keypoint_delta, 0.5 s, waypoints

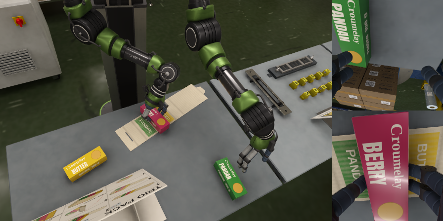R 13 819 535, 3 100 -3, 76 -1 65, 46, tips 0 -32 145, 12 31 146, -12 31 146. L 387 754 303, 2 93 -37, 92 13 37, 92, tips 0 55 145, 12 -54 147, -12 -54 147. Base. Camera 857, 6 82 57, 100 -8 0

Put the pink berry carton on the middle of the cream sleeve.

R494467495488501498517499504t500490500i500510500m500510500 L439525477506494481493492489t500500500i500501500m500501500 B500500500
